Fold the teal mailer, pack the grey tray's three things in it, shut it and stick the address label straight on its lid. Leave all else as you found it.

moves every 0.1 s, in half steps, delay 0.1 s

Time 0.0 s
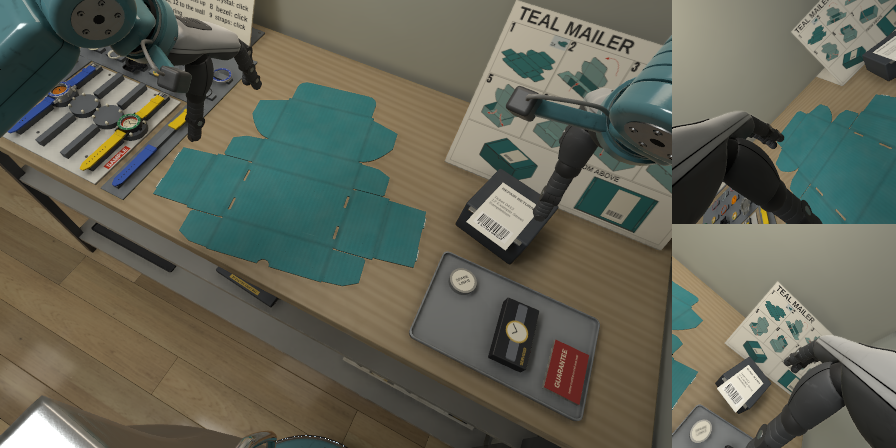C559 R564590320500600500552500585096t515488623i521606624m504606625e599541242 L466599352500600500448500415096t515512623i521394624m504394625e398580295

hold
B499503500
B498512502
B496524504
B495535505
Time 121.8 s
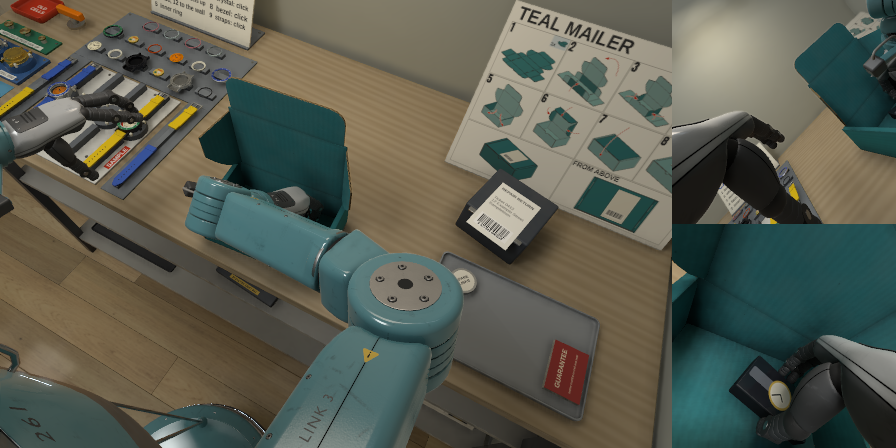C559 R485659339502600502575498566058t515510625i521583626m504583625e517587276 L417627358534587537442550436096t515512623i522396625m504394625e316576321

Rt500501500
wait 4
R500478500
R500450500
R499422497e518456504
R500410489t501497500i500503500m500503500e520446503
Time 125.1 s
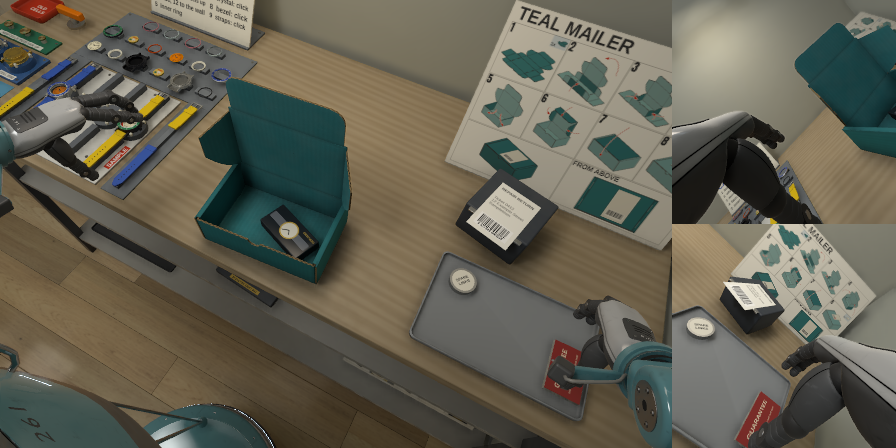C559 R588639284501600502549498587087t515495625i521598626m504598625e552566199 L417627358534587537442550436096t515512623i522396625m504394625e316576321

R529502489
R510500497
hold
R500500500
hold
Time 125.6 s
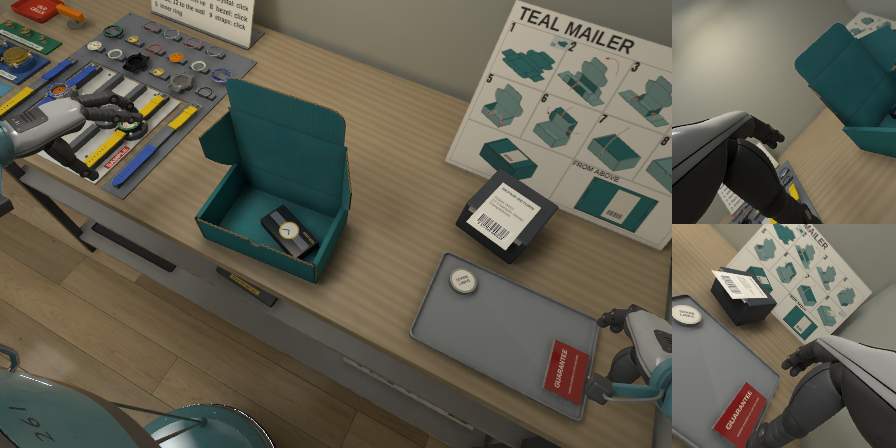C559 R594639282501600503547497588087t515495625i521598626m504598625e552566199 L417627358534587537442550436096t515512623i522396625m504394625e316576321

hold
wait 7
R500504500
R500522500497500501500e502498511
R500546500e505504523
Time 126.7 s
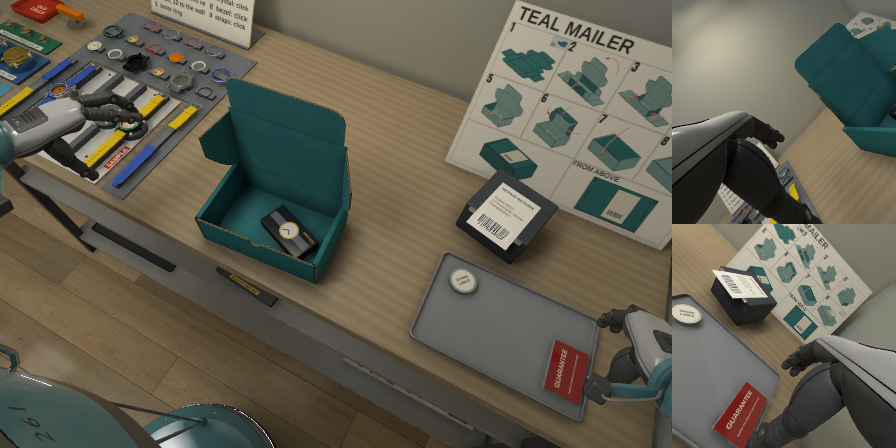C559 R594642282501600502547498588087t515495625i521598626m504598625e552566200 L417627358534587537442550436096t515512623i522396625m504394625e316576321

R501568503
R499582502
R500572500
R500550500
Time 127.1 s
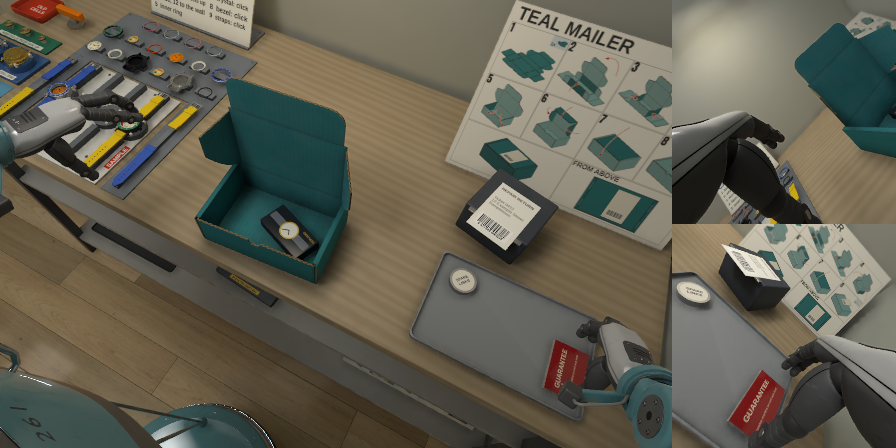C559 R594656282501600501547498589087t515496625i521598626m504598625e553570207 L417627358534587537442550436096t515512623i522396625m504394625e316576321

R500528500
R500514500
hold
hold
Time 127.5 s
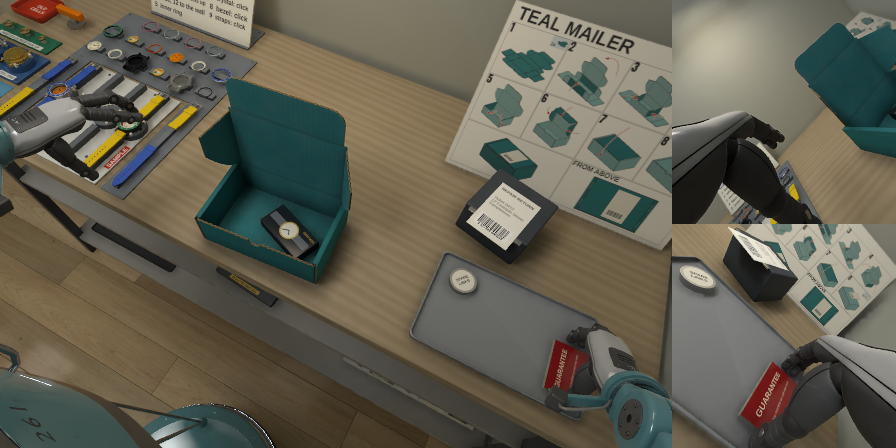C559 R594660282501600501547498588087t515495625i521598626m504598625e553572209 L417627358534587537442550436096t515512623i522396625m504394625e316576321

Rt500502500i500498500m500497500
Rt500504500i500496500m500495500
hold
Rt500504500i500497500m500495500
Rt500505500i500497500
Rt500501500i500501500m501500500
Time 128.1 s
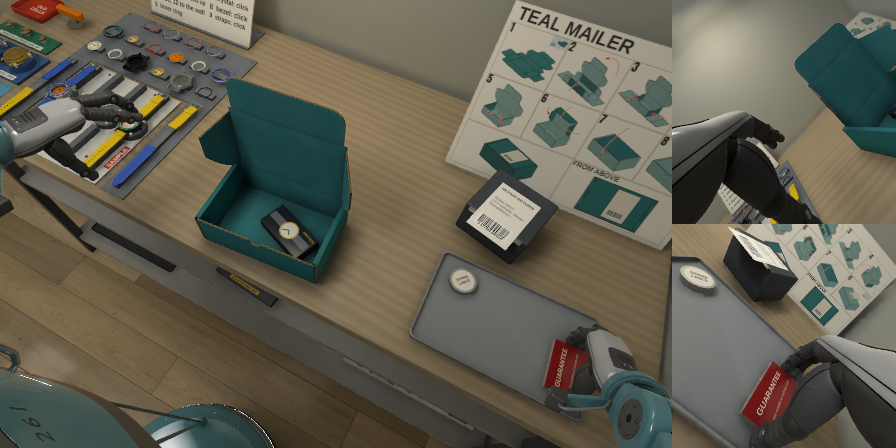C559 R594660282501600501547498588080t515498624i521593626m504594625e553572209 L417627358534587537442550436096t515512623i522396625m504394625e316576321

Rt500505501i500499500m500499500
hold
Ri500497500m500498500
hold
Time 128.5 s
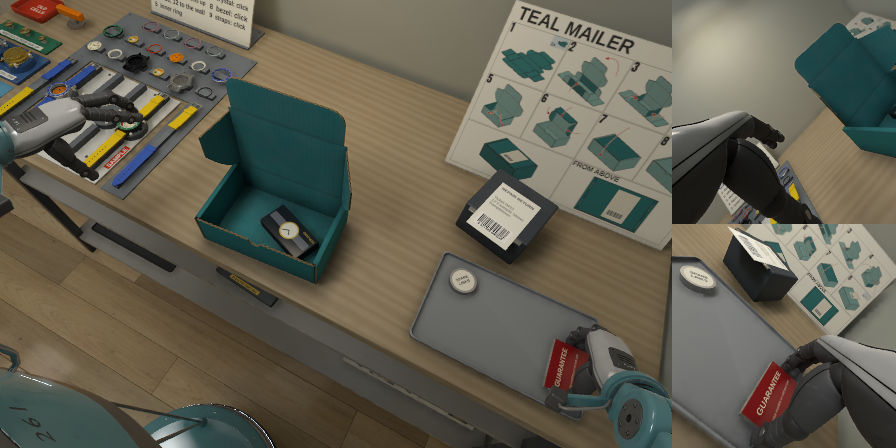C559 R594660282501600501547498588078t515499625i521593626m504593625e553572209 L417627358534587537442550436096t515512623i522396625m504394625e316576321

hold
Rm500498500
Ri500499500
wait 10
R500498500
R500484500
R500466500
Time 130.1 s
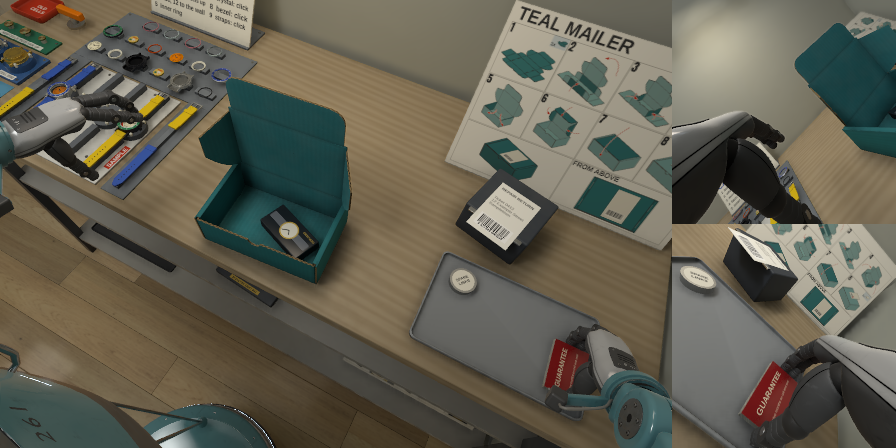C559 R594659282501600501546498589078t515500625i521593625m504593625e553572208 L417627358534587537442550436096t515512623i522396625m504394625e316576321

R500434500
R496410501500498500500
R478414507500494500500
R454436516500488500500
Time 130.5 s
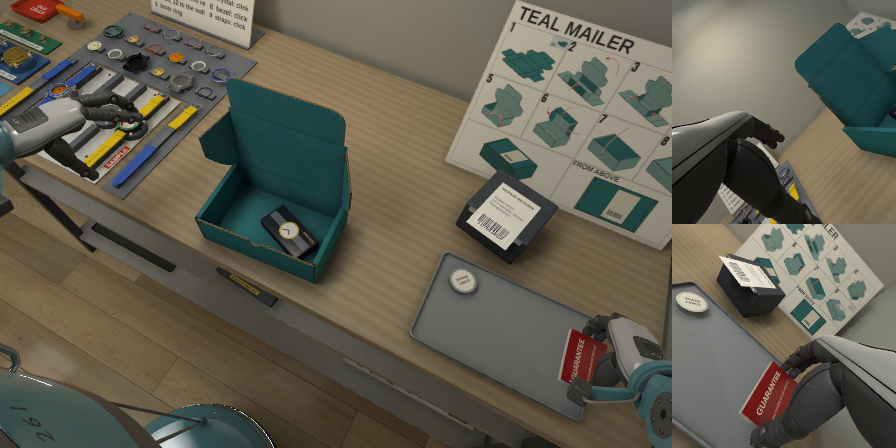C559 R592643283501600502545498589078t515500625i521593625m504593625e552567201 L417627358534586537442550436096t515512623i522396625m504394625e316576321

R426464529499482502500
R403486536499476502500e501488498
R393496539500472500500
R392498541500472500500
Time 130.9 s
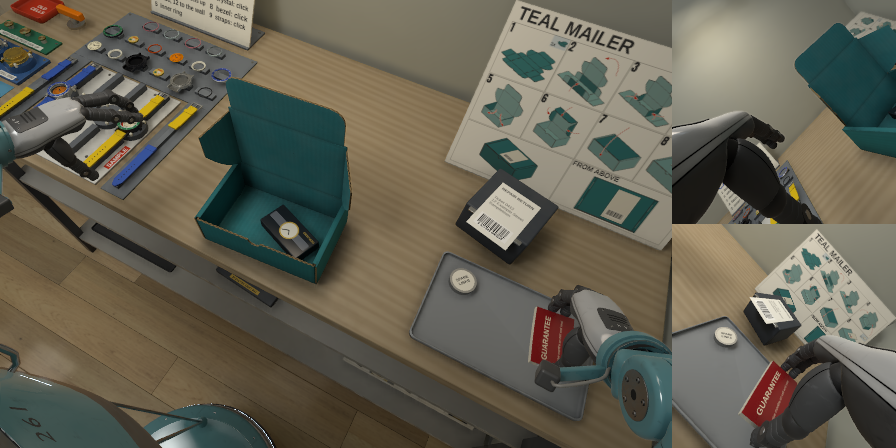C559 R573638290501600502530498595078t515500625i521593625m504593625e552565200 L417627358534587537442550436096t515512623i522396625m504394625e316576321

R391498540499474502500
R391498540499474502500
R393498539500472500500
R393498539500472500500
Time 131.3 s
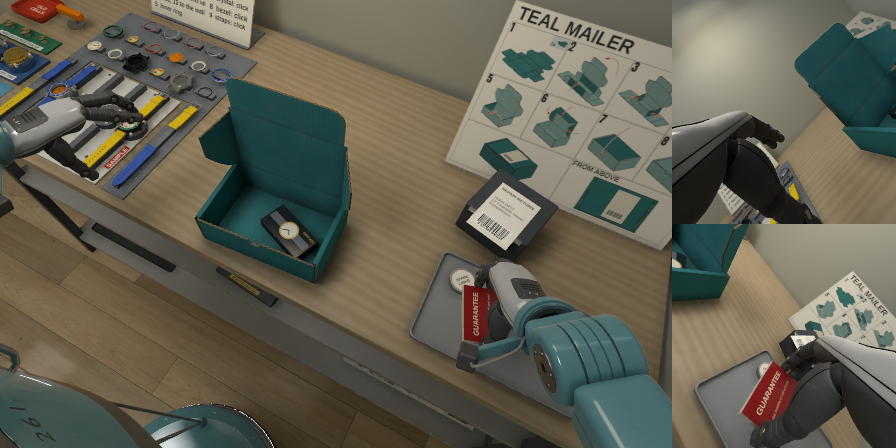C559 R550638298501600501510499599078t515500625i521593625m504593625e553565205 L417627358534587537442550436096t515512623i522396625m504394625e316576321

R393498539500472500500e505496553
R392498541499474502500
R392496541499474502500
R393498539502472501500
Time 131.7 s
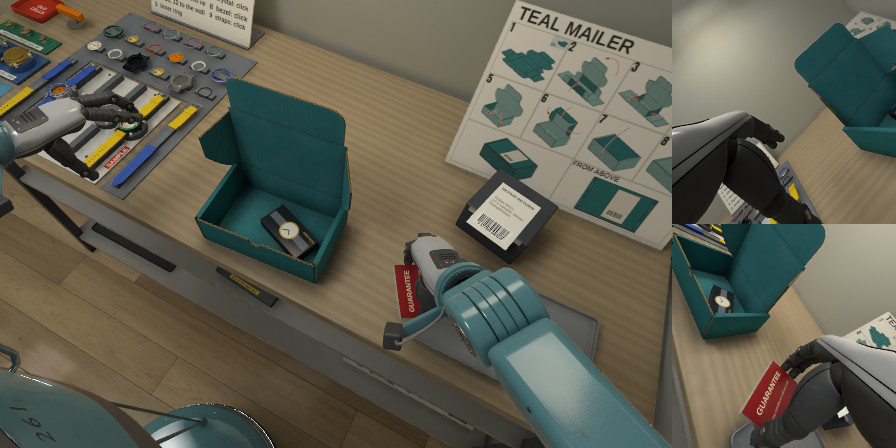C559 R527637306500600501491499600078t515500625i521593625m504593625e554565218 L417627358534587537442550436096t515512623i522396625m504394625e316576321

R392498541502468501500
R394500541500466500500e488498583
R396500544500464500500e482494589
R396500544500462500500
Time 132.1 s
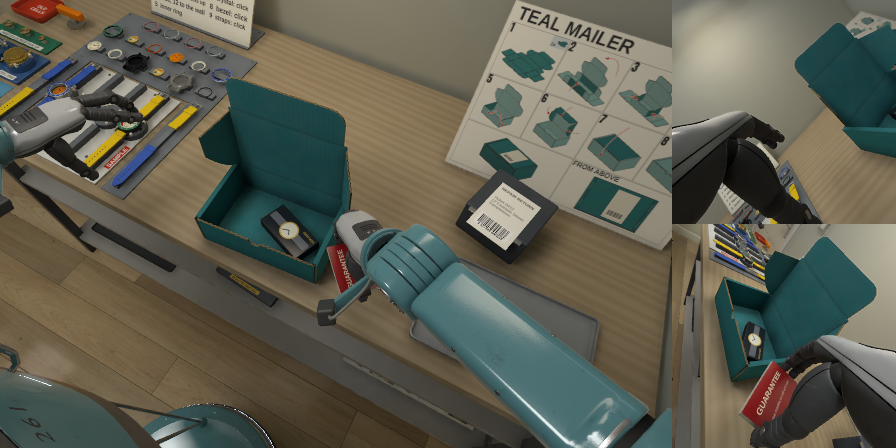C559 R505637315500600501466499594078t515500625i521593625m504593625e551565235 L417627358534587537442550436096t515512623i522396625m504394625e316576321

R397500547499462502500
R406500552499464502500
R433502570502468501500
R464506585502472501500
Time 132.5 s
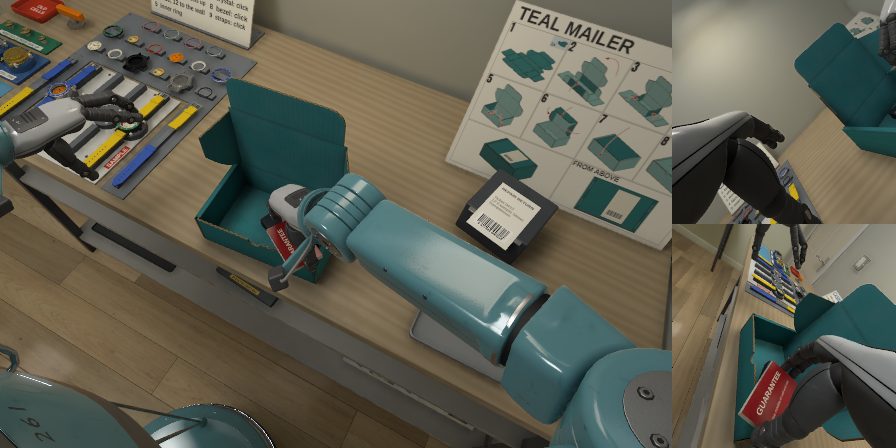C559 R486637327500600501443499582078t515500625i521593625m504593625e543565254 L417627358534587537442550436096t515512623i522396625m504394625e316576321

R485506579500480500500
R495504562500486500500
R499502534502492501500
hold
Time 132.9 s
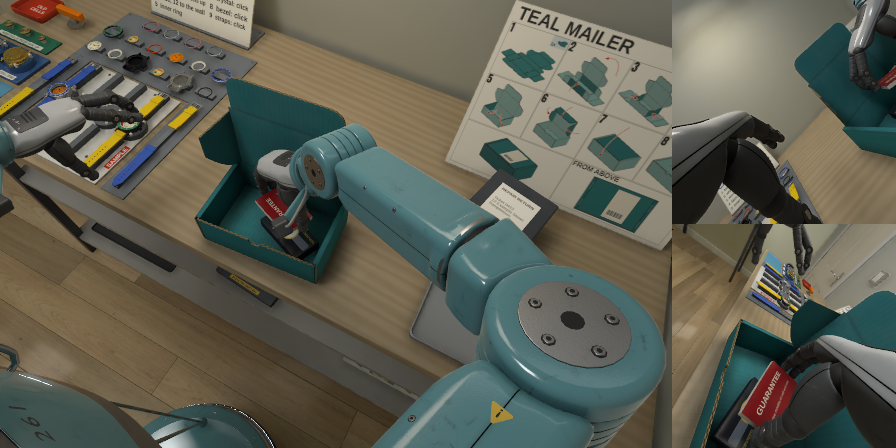C559 R483638340499600501434499575078t515500625i521593625m504593625e536568264 L417627358534587537442550436096t515512623i522396625m504394625e316576321

R502502501
Re499494502
hold
hold
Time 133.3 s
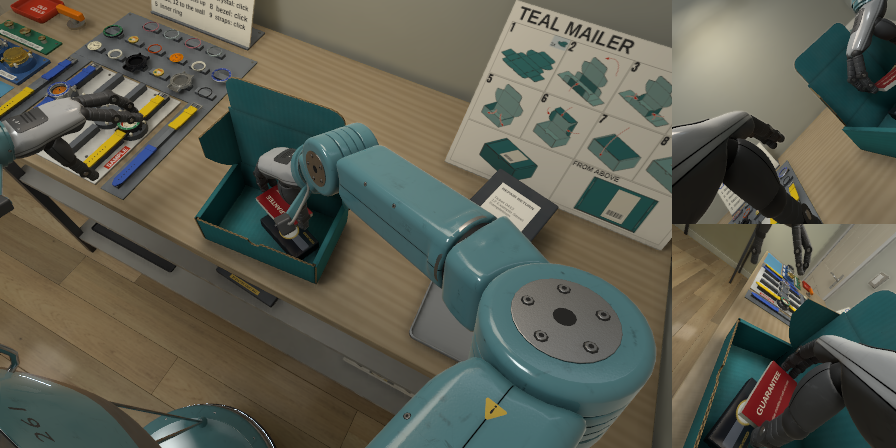C559 R484639340499600501434498575078t515500625i521593625m504593625e536568264 L417627358534587537442550436096t515512623i522396625m504394625e316576321

hold
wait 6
R500502500
R500518500
R500536500
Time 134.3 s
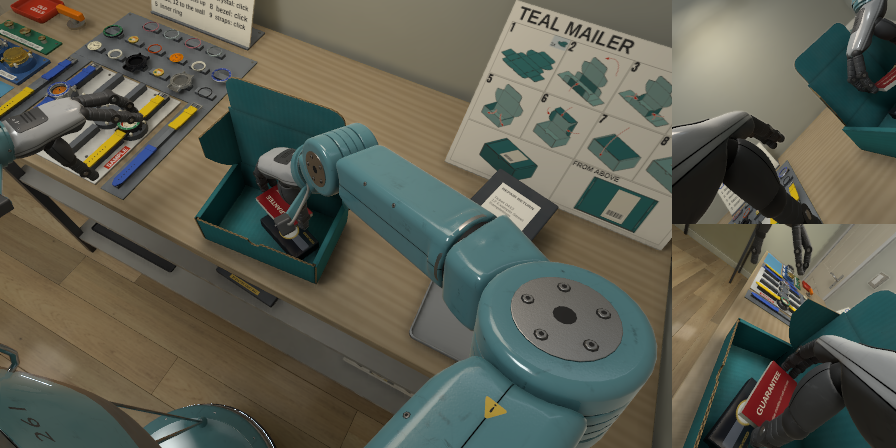C559 R484640340499600501434498575078t515500625i521593625m504593625e536568264 L417627358534587537442550436096t515512623i522396625m504394625e316576321

R500554500
R499560502
R498554499
R500540500
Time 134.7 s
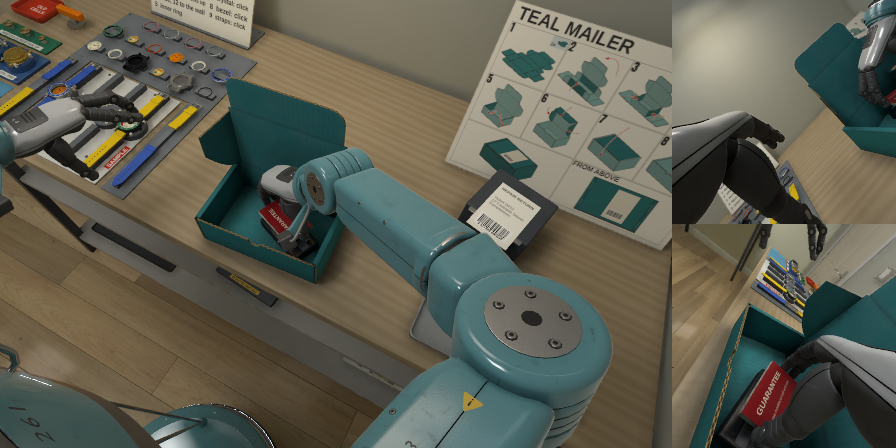C559 R483651340499600501434498575078t515500625i521593625m504593625e534576265 L417627358534587537442550436096t515512623i522396625m504394625e316576321

R500524500
R500512500t500503500
R500506500t500501500i500499500m500499500
Rt500499500i500501500m500501500
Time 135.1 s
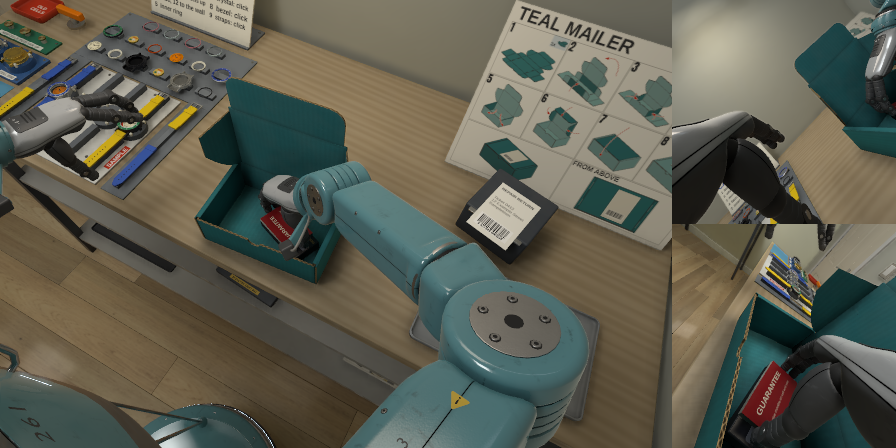C559 R483655340499600501434498575078t515499625i521593625m504593625e533578266 L417627358534587537442550436096t515512623i522396625m504394625e316576321

Rt500499500i500502500m500502500
Rt500498500i500503500m500503500
Rt500497500i500503500m500503500
Rt500495500i500506500m500506500
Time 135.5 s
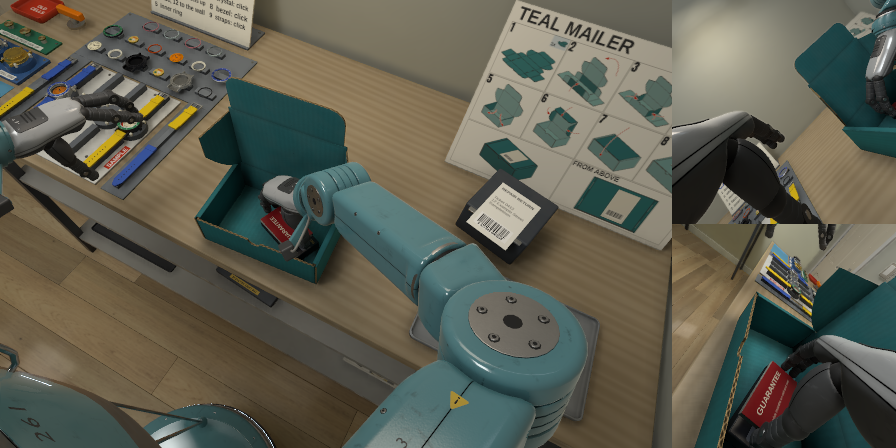C559 R483655340499600501434498575083t515497625i521596625m504596625e533578266 L417627358534587537442550436096t515512623i522396625m504394625e316576321

hold
hold
hold
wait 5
R500478500e504480501
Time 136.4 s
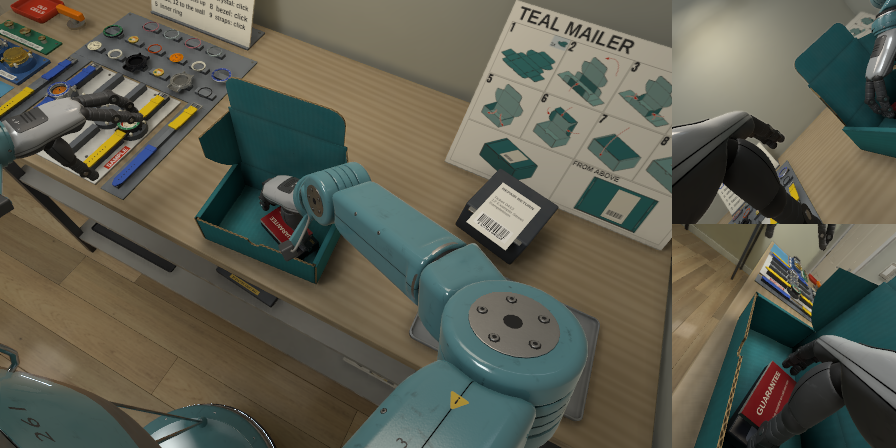C559 R484655340499600501434498575092t515493625i521601625m504600625e533578266 L417627358534587537442550436096t515512623i522396625m504394625e316576321

R501454498t500502500i500497500m500497500e511466500
R500432494t500507500i500492500m500492500e518456490
R500424481499500502500t500511500i500488500m500488500e524452481
R501436454t500510500i500489500m500488500
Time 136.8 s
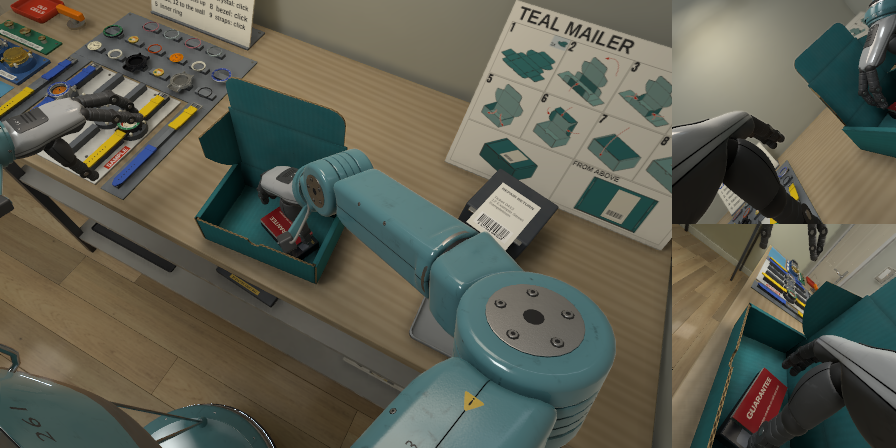C559 R484644339499600502434498575082t515498625i521595626m504595625e536569264 L417627358534587537442550436096t515512623i522396625m504394625e316576321

R505464425500502500500t500509500i500489500m500488500
R524484419t500510500i500490500m500490500
R547492427497504501500t500509500i500496500m500495500
R571498442497504501500t500503500m500499500e540490423
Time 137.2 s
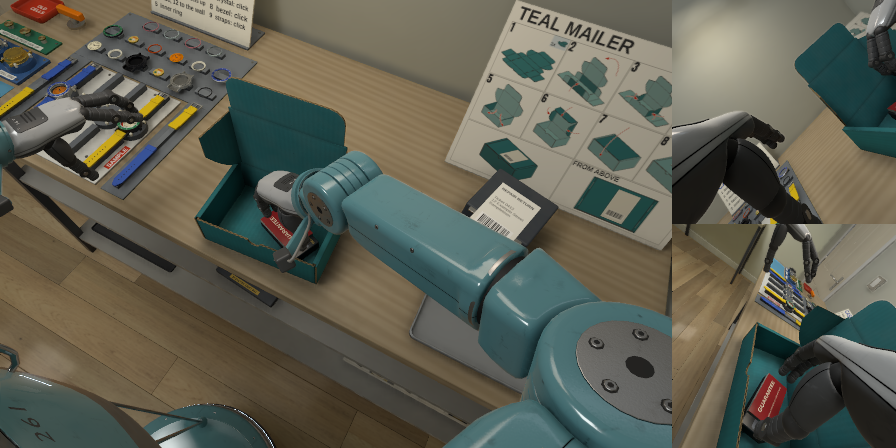C559 R487637325499600502435498576056t515510625i521581626m504581625e545564250 L417627358534586537442550436096t515512623i522396625m504394625e316576321

R589500453500504500500t500501500i500497500m500497500
R595500459500504500500i500498500m500498500
R596500462498504499500i500499500m500499500
R598502469498504499500t500504499i500497499m500499499
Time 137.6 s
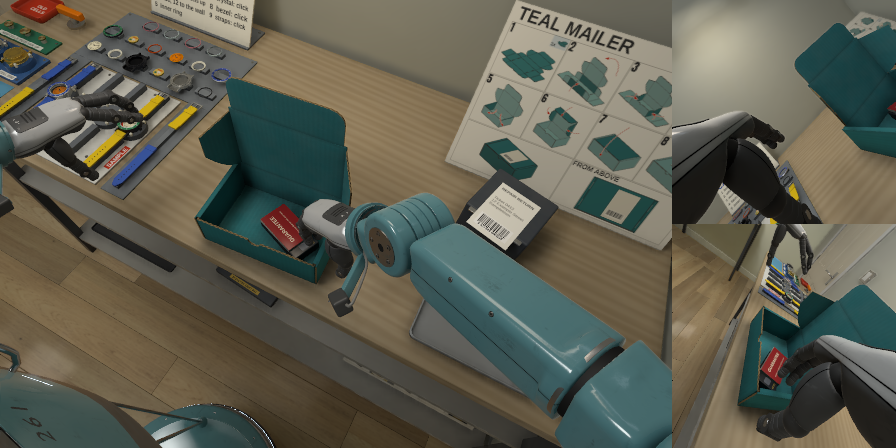C559 R506637315499600502438497578052t515512625i521579626m504579625e552564234 L417627358534587537442550436096t515512623i522396625m504394625e316576321

R599504477500504500500t500503500i500499500m500500499
R599506495500506500500i500497500m500499500e504510470
R602506510500506500500i500501501m500501501e500506494
R601506520498506499500i500501500
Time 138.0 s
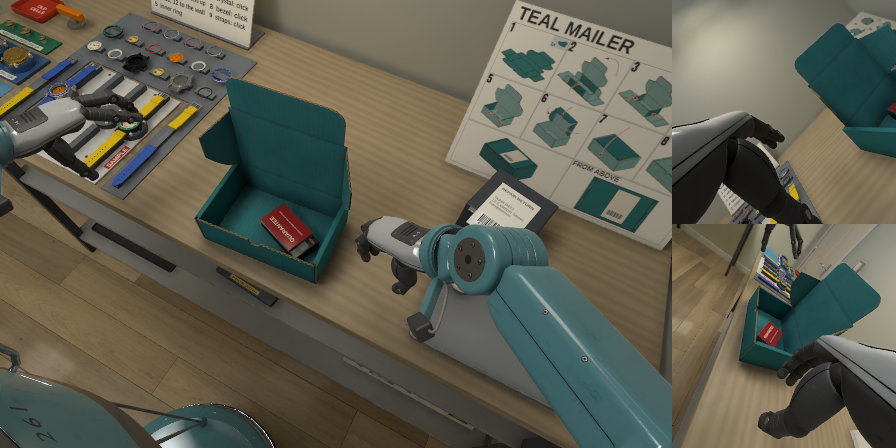C559 R524637311498600502440497580048t515515625i521578625m504578625e553566226 L417627358534586537442550436096t515512623i522396625m504394625e316576321

R602508523498506499500
R603508521501506498500
R599508520501506498500
R581506516
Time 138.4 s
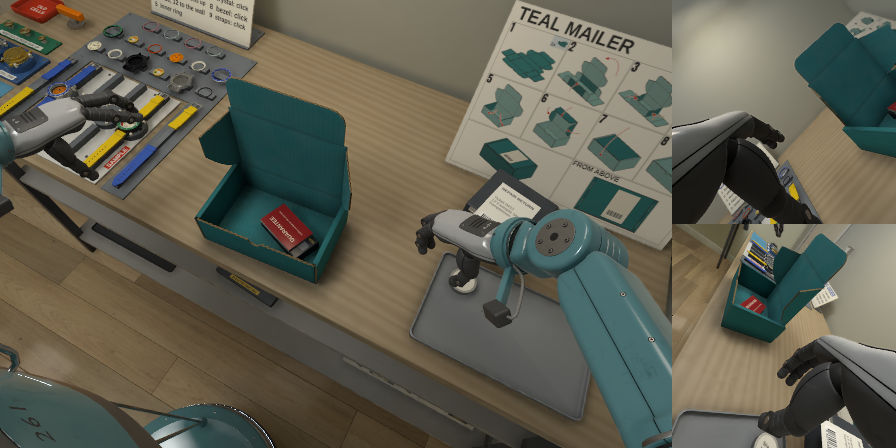C559 R548639316498600502444498583049t515515625i521579625m504579626e552571232 L417627358534587537442550436096t515512623i522396625m504394625e316576321

R557504512
R532502507501502498500
hold
hold
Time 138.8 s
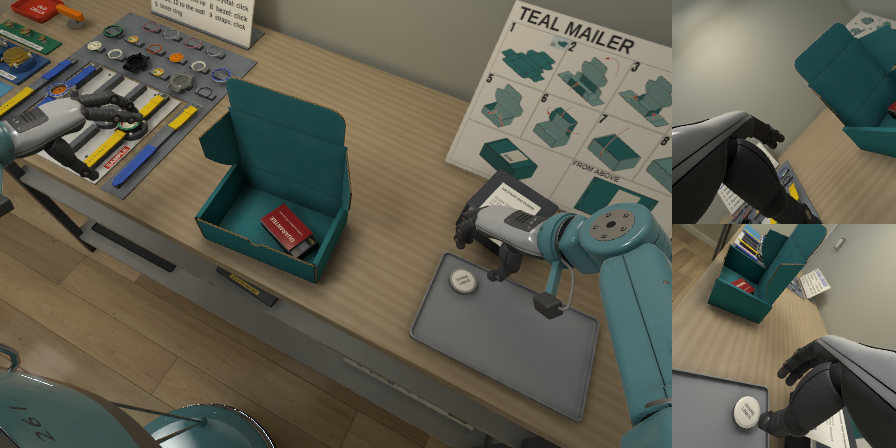C559 R559640318499600502445498584049t515515625i521579625m504579626e550573236 L417627358534587537442550436096t515512623i522396625m504394625e316576321

hold
hold
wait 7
R500504500
R502522501
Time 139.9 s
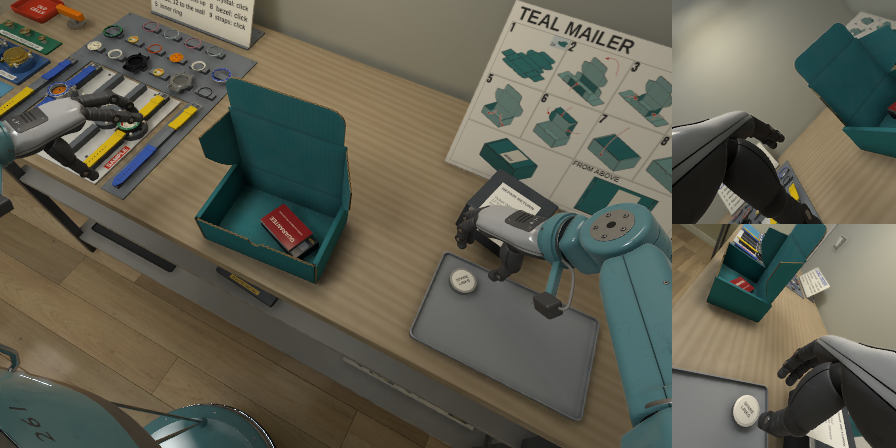C559 R559640318499600502446498584049t515515625i521579625m504579626e550573236 L417627358534587537442550436096t515512623i522396625m504394625e316576321

R502544501
R500566500500502500500e490530516
R500578500e486536521
R500568500e485536520
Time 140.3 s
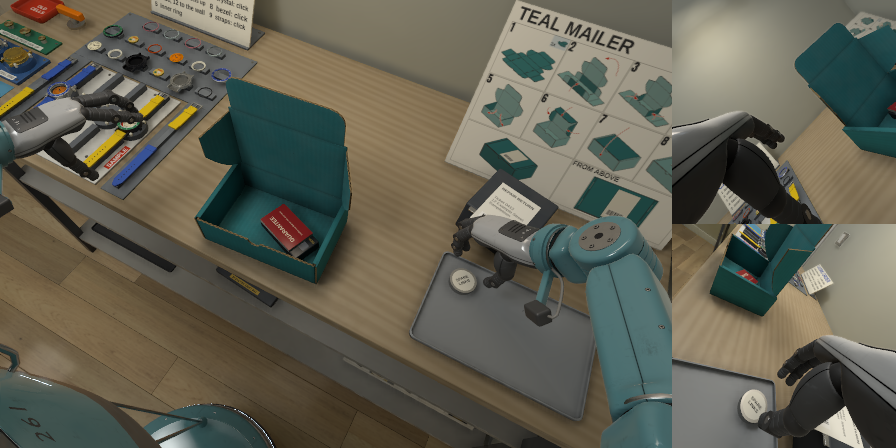C559 R559650318499600501446498584049t515515625i521579625m504579626e548579239 L417627358534587537442550436096t515512623i522396625m504394625e316576321

R500548500e488528515
R500526500
R500512500
hold
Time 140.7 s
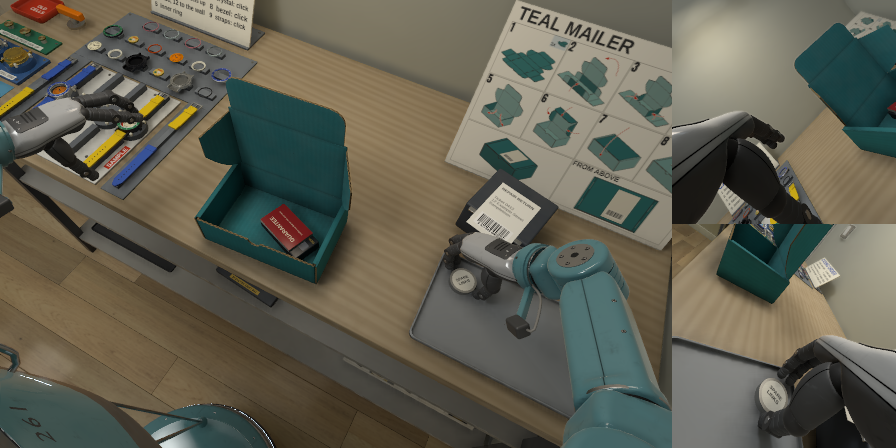C559 R559659318499600502446498584049t515515625i521579625m504579626e546583241 L417627358534587537442550436096t515512623i522396625m504394625e316576321

hold
R500500500t500503500i500497500m500497500
Rt500506500i500495500m500494500
Ri500495500
Rt500506500i500495500m500494500
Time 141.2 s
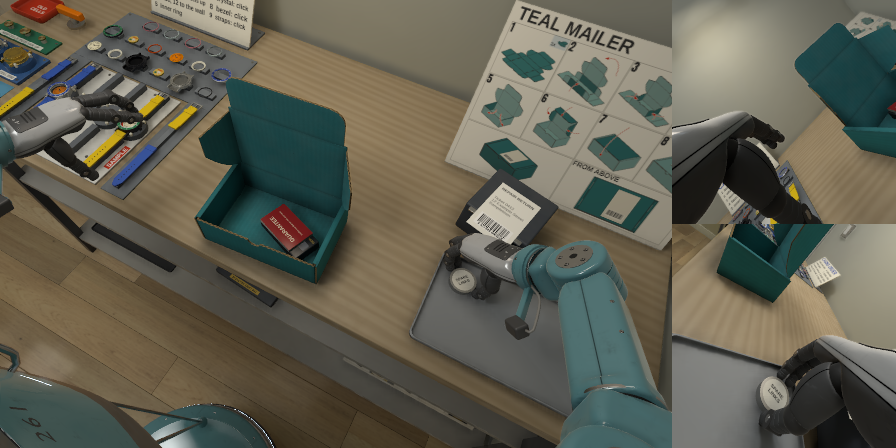C559 R559659318499600502446498584042t515518625i521576625m504575626e546583241 L417627358534587537442550436096t515512623i522396625m504394625e316576321

Rt500500499i499500500m500494500
Rm500494500
Rt500506499i500497499m500499499
Rt500512498i500494499m500499499
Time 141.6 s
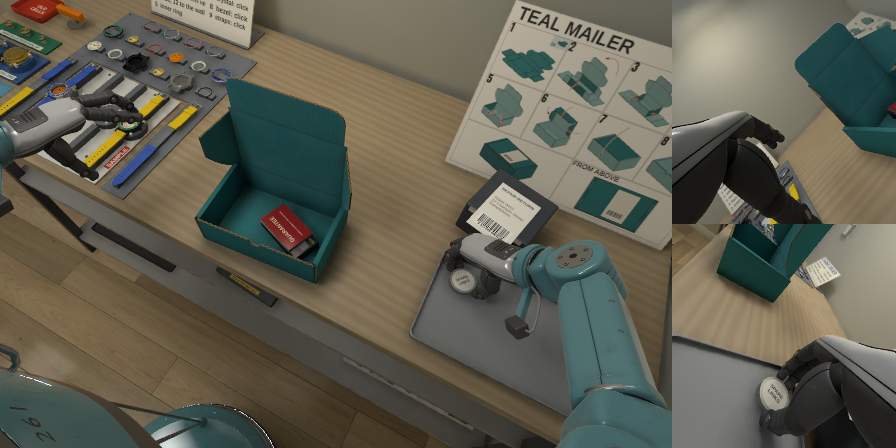C559 R559659318499600502446498584040t515517624i520575626m504571626e546583241 L417627358534587537442550436096t515512623i522396625m504394625e316576321

Rm500500499
Ri500494499m500498499
Rt501510499i500493499m500497499
hold
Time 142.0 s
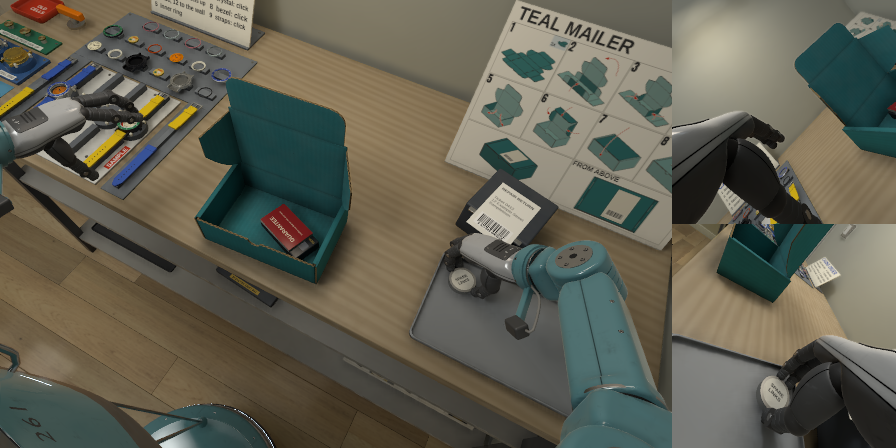C559 R559659318499600502446498584038t515520624i521575625m504572625e546583241 L417627358534587537442550436096t515512623i522396625m504394625e316576321

hold
Rt502510498
hold
hold
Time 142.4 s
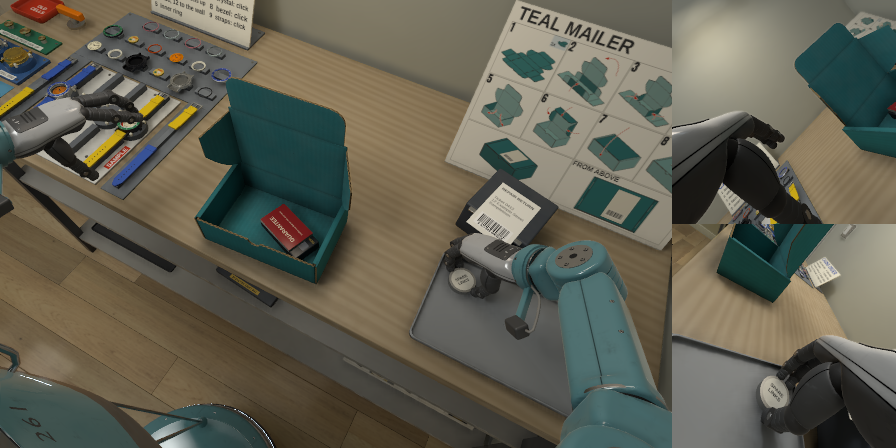C559 R559659318499600502446498584038t515520624i521575625m504572625e546583241 L417627358534587537442550436096t515512623i522396625m504394625e316576321

hold
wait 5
R500498500
R500486500
R500468500
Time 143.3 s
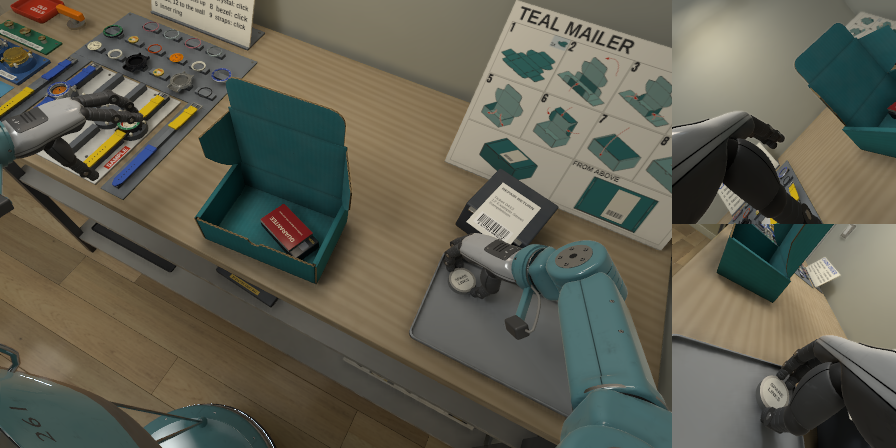C559 R559659318499600502446498584038t515520624i521575625m504572625e547582241 L417627358534587537442550436096t515512623i522396625m504394625e316576321

R501438498
R496416499
R482418496500506500500
R462434493500514500500e518448453
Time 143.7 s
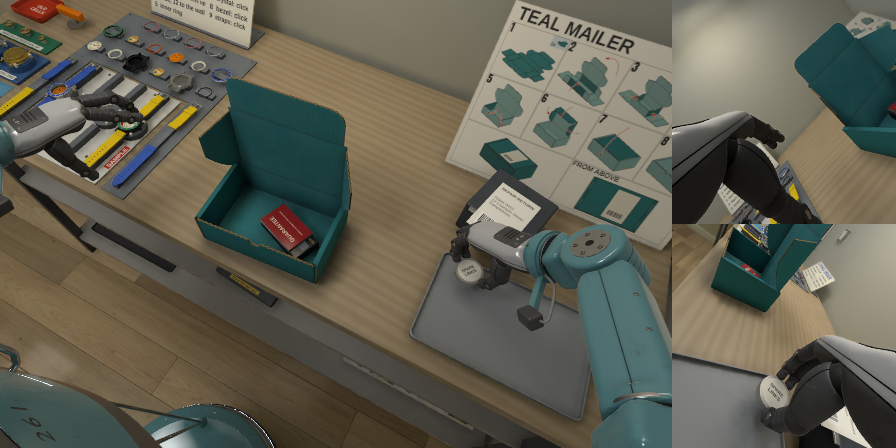C559 R559645318499600502447498585038t515520624i521575625m504572625e550574235 L417627358534587537442550436096t515512623i522396625m504394625e316576321

R437460486500524500500e517450446
R415482483500532500500t501512498i499491499m501496499e512456453
R407494480499534502500t501513498e507460462
R409496483501532504500t501514498i499490498e503468478
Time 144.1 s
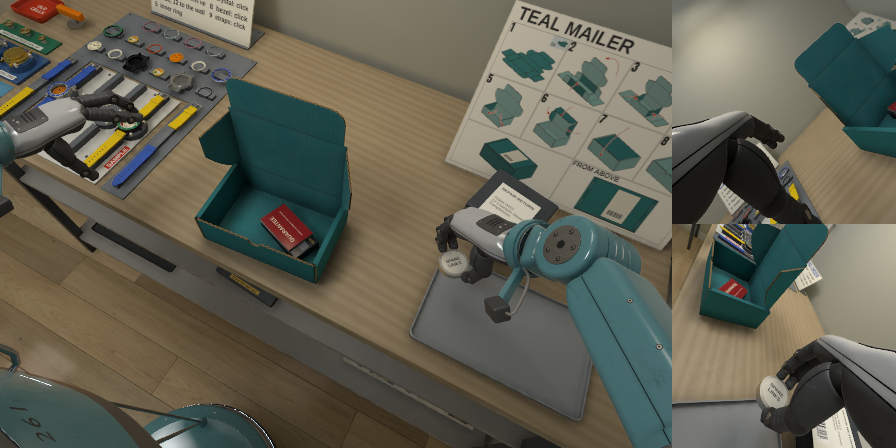C559 R544638315501600502464499593037t515520624i521575625m504572625e553564225 L417627358534586537442550436096t515512623i522396625m504394625e316576321

R409498481499532504500e502492482
R411496482499532502500e501516485
R411494488500532500500e499524502
R408496502500534500500
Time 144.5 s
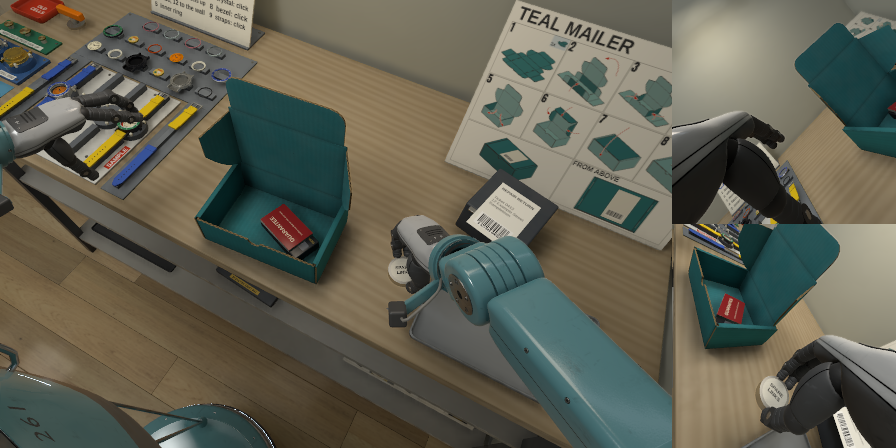C559 R525637311500600501486499599037t515520625i521574625m505571625e553565223 L417627358534587537442550436096t515512623i522396625m504394625e316576321

R403496517502534501500
R402498531502532501500
R401500540502530501500
R401500542500528500500e456522614
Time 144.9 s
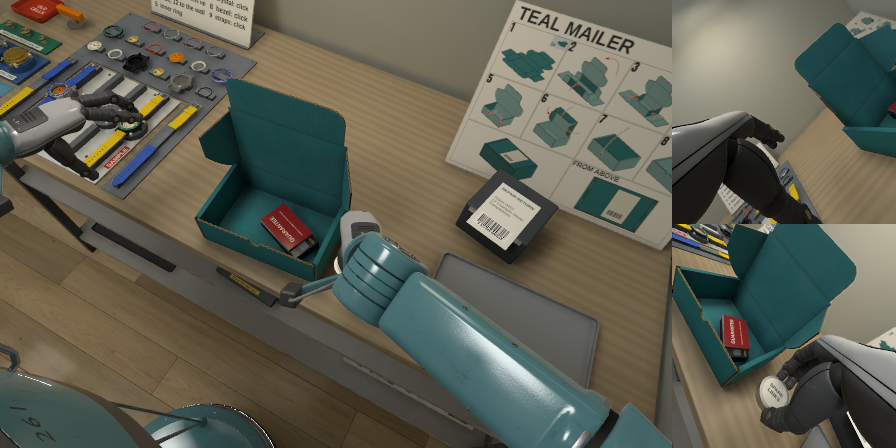C559 R505637315500600502509498600037t515520625i521574625m505571625e549572240 L417627358534587537442550436096t515512623i522396625m504394625e316576321

R402500544500526500500e445518614
R406500550500526500500e434520610
R414502557500522500500e427522599
R423504568500516500500e423516587
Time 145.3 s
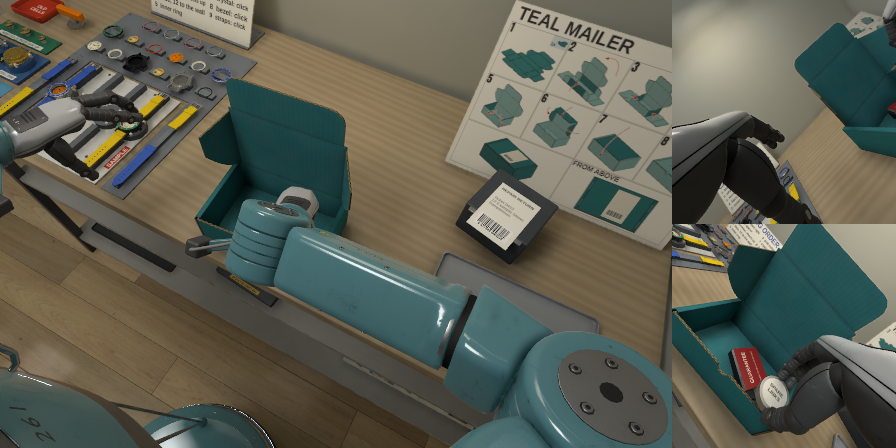C559 R484637325501600502528498596037t515520625i521574625m505571625e536576263 L417627358534587537442550436096t515512623i522396625m504394625e316576321

R430504579502510501500e420512578
R431504582502508501500e416510570
R438504576500508500500e418510558
R451502561500506500500e432506542
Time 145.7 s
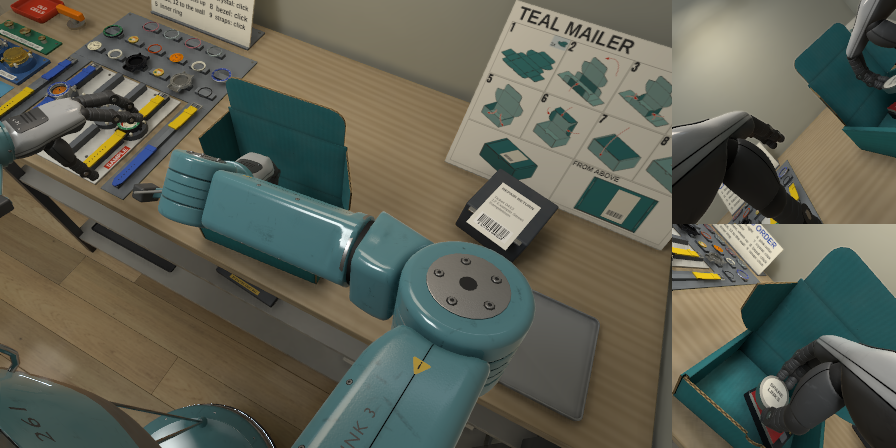C559 R469638342501600502536498593037t515520625i521574625m505571625e518578278 L417627358534587537442550436096t515512623i522396625m504394625e316576321

R467502539502504501500e455504527
R485502518
hold
hold
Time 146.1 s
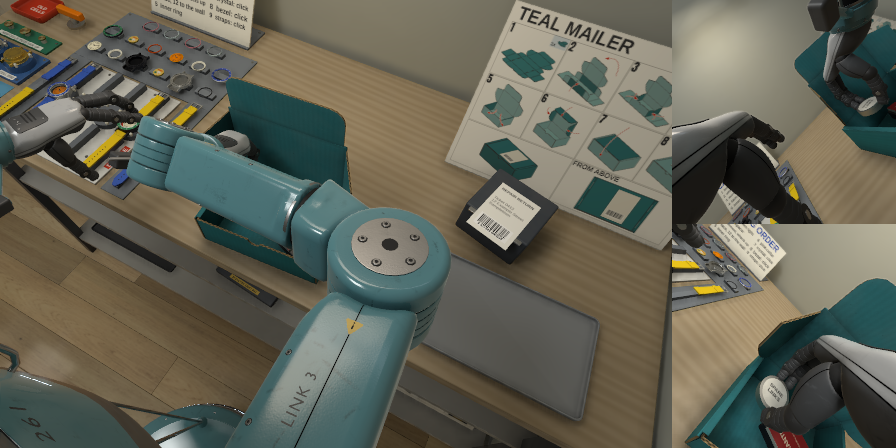C559 R463638349501600502539498592037t515520625i521574625m505571625e512579281 L417627358534587537442550436096t515512623i522396625m504394625e316576321

hold
hold
hold
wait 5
R500516500
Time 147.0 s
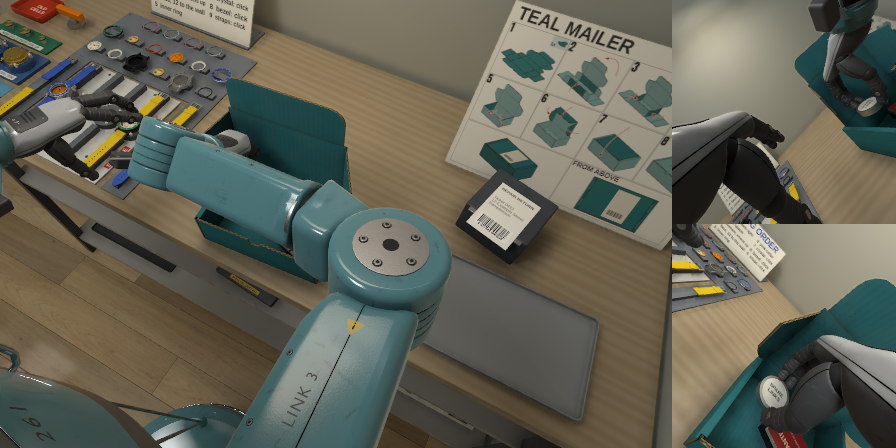C559 R463638349501600502538498592037t515520625i521574625m505571625e512579281 L417627358534587537442550436096t515512623i522396625m504394625e316576321

R499536502
R499554502
R500562500
R501564498
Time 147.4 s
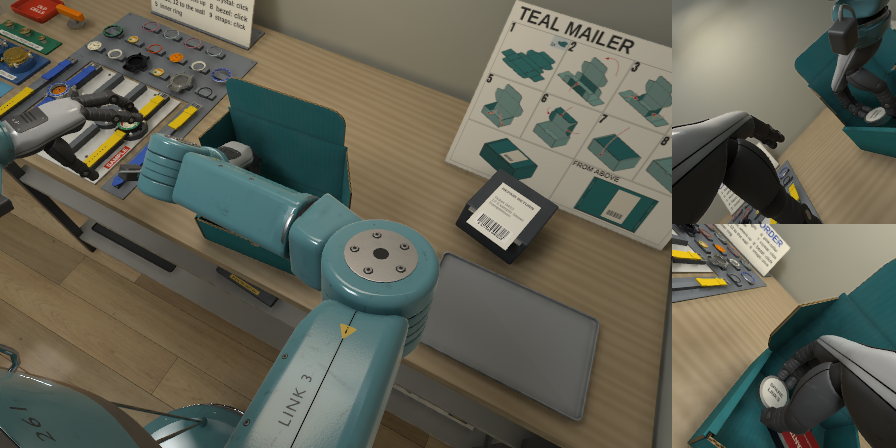C559 R463648349501600502538498592037t515520625i521574625m505571625e510585280 L417627358534587537442550436096t515512623i522396625m504394625e316576321

R500558500e486526497
R500544500e487516500
R500530500
R500518500
